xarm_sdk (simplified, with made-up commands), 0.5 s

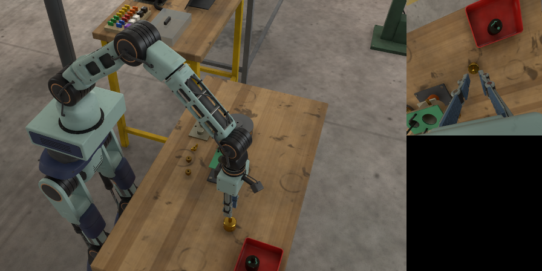R 590 -90 112, 0 1 -100, -7 -100 -1, 28. Base. Camera 788 -823 1185, -26 65 -71, 93 37 0
arm.set_servo_cartesian([590.4, -90.1, 112.2, -179.6, 0.1, -4.1])
arm.set_gripper_position(172)
base.move(0.0, 0.0, 0.0)

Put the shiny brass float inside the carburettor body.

arm.set_servo_cartesian([592.7, -89.0, 93.3, -179.6, 0.2, -4.1])
base.move(0.0, 0.1, 0.0)
